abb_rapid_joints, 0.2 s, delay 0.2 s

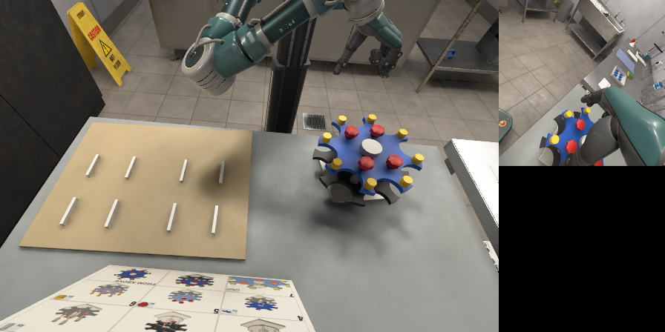R joints 50 34 -40 133 84 -92 -7, 342 4 291, 0 0 -100, 1 100 0, 96, tips 15 -12 123, 24 105 125, 7 106 126, -10 40 66, -21 39 59. Torso joints 824. Base. Camera 808 -357 611, -58 13 -81, 17 98 4
MoveAbsJ [50.0,33.7,-39.9,132.7,84.4,-92.1,-7.2], vmax, fine, tool0;
g_MoveTo 96.0;
Set_thumb [15.1,-12.4,122.8];
Set_index [24.0,104.6,124.7];
Set_middle [6.6,105.8,125.6];
Set_ring [-9.9,40.3,65.8];
Set_little [-21.4,38.7,59.2];
Set_torso [824.0];
Set_base [0.0,0.0,0.0];

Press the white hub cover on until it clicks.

Stop;
